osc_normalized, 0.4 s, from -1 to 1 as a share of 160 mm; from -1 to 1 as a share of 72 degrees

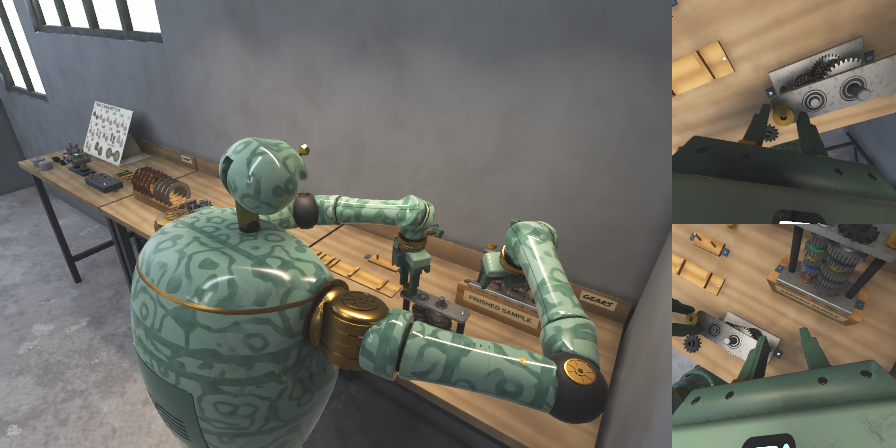R 506 -336 1047, 39 32 -86, 64 -77 0, 44. L 450 -141 983, 0 0 -100, -54 -84 0, 38. Base. Camera -324 -532 1648, 68 55 -49, 62 -78 -2

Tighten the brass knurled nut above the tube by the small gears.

[0.000, 0.000, 0.000, 0.000, 0.000, 0.000, 0.21, 0.006, -0.004, -0.005, 0.001, 0.000, 0.661, 0.30, 0.000, 0.000, 0.000]
